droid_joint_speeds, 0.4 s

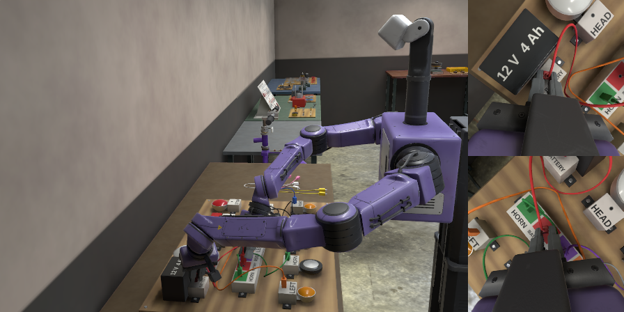R joints 85 -5 78 67 -83 -54 28, 530 207 82, 24 47 -85, 89 -46 0, 12. L joints 74 51 98 64 -55 -73 -32, 650 329 71, 27 -39 -88, -85 -53 -2, 12. Torso joints 744. Base. Camera 277 1365 749, 22 -93 -29, -98 -22 -4

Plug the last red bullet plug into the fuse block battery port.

[-0.02, -0.02, -0.02, -0.04, 0.00, 0.03, -0.02, 1.00, 0.00, -0.01, 0.00, -0.01, 0.00, 0.00, -0.01, 1.00, 0.000, 0.000, 0.000, 0.000]
